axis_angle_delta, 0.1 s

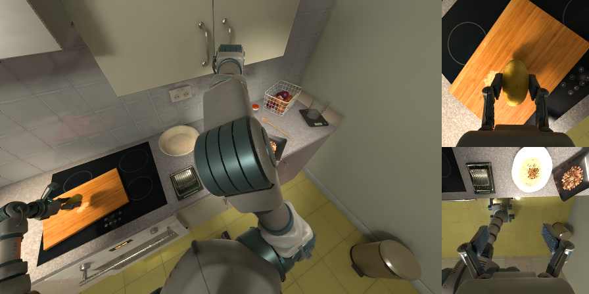R 426 -263 468, 0 0 -100, 0 -100 0, 96. L 618 487 105, 40 -26 -88, -71 -70 -12, 49. Base. Camera 55 -31 859, 54 -30 -79, -48 -88 0

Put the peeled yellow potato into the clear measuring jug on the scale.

right position: 0.0 0.0 0.0; rotation: 0.98 -0.20 0.00 0.1
left position: 0.1 0.0 4.5; rotation: -0.87 0.49 0.00 2.6; gripper: 4.5
base: 0.0 0.0 0.0
